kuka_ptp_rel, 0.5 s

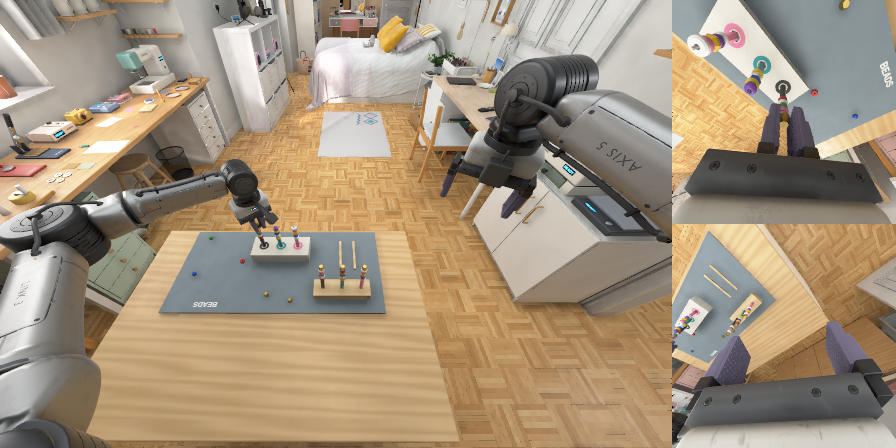R joints 111 5 -97 54 -70 98 -131, 624 -13 431, 0 0 -100, 0 -100 0, 94. L joints 78 73 -83 96 86 -85 93, 486 487 187, 0 -1 -100, -94 34 0, 13. Torso joints 377. Base. Camera 227 42 704, 56 35 -75, 53 -85 0

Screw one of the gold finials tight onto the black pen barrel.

L: PTP_REL {A1 -1.32, A2 0.01, A3 2.27, A4 -3.19, A5 0.05, A6 -0.94, A7 32.24}
L: GRIP(0.0)
